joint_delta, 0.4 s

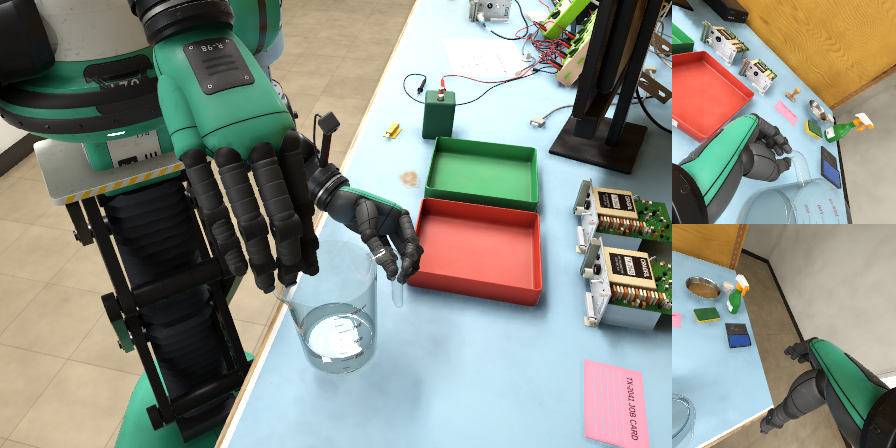R joints 111 17 -83 78 -107 88 -120, 553 9 1297, 0 0 -100, 100 0 0, 96, tips 15 -12 123, 21 106 124, 4 106 125, -13 107 122, -28 104 102. L joints -20 12 -12 137 -35 -59 133, 446 224 1053, 91 -30 -29, -23 -94 24, 4, tips 11 -40 124, 21 -57 124, 4 -62 125, -12 -65 123, -28 -59 109. Torso joints 372. Camera 866 -110 1557, -67 39 -63, 51 86 -1

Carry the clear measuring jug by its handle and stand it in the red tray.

R501501500501500501500500 L506498503516518484489496t512471486i499510496m500507497r500510496l500500500
